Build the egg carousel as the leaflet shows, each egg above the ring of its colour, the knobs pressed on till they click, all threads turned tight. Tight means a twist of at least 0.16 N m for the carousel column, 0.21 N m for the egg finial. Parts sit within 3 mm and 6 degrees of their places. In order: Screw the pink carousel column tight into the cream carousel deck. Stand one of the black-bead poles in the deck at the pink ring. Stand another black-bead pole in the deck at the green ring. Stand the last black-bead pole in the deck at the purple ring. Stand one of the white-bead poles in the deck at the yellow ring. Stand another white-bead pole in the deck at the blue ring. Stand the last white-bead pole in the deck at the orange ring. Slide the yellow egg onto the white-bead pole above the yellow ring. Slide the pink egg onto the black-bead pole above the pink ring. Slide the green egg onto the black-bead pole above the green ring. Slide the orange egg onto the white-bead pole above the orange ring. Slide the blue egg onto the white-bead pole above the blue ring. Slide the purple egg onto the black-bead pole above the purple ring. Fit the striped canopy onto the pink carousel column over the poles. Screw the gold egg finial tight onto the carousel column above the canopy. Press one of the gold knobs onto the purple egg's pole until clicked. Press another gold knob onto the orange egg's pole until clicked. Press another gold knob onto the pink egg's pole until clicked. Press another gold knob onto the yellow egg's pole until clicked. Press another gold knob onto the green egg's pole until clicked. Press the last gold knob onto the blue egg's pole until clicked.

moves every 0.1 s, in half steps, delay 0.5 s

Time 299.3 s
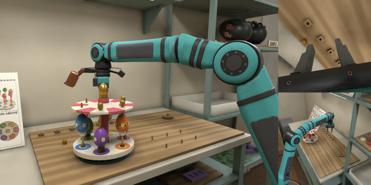C509 R458553483500600500520500402044

hold
R503498499
hold
R496504498
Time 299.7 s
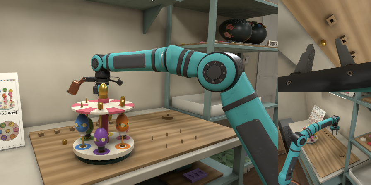C509 R455563498501600499521499402044

R490512497
R482530495502500501486
R476550495
R479560494
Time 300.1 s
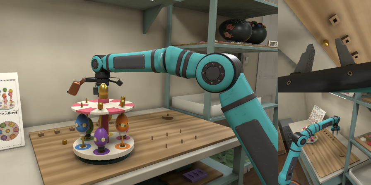C509 R455563499500600500521500402044

R487556496
R496540496
hold
hold
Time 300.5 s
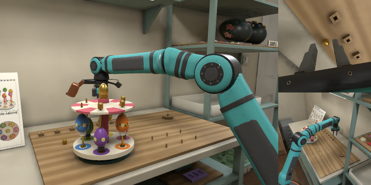C509 R453566498500600500521500402030

hold
R503498499500500500470
hold
hold
